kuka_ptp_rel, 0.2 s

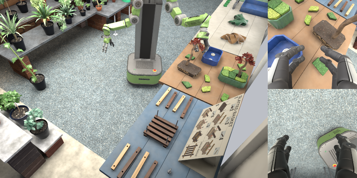R joints 81 -27 24 80 152 93 -78, 120 -439 544, 0 0 -100, -86 51 0, 126, tips 18 -74 147, 18 74 147, -18 74 147, -18 -74 147. L joints 31 8 49 66 57 -109 106, 634 418 925, 63 -6 -78, 5 -99 12, 44, tips 18 30 146, 18 -30 147, -18 -30 147, -18 30 147. Torso joints 628. Base. Camera 1956 -101 1854, -68 -1 -73, -4 100 2

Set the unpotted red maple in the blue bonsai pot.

R: PTP_REL {A1 -0.05, A2 0.01, A3 -0.01, A4 -0.01, A5 -0.01, A6 -0.01, A7 0.06}
L: PTP_REL {A1 -6.93, A2 -8.90, A3 -1.58, A4 10.47, A5 -14.81, A6 17.26, A7 5.69}
L: GRIP(44.0)
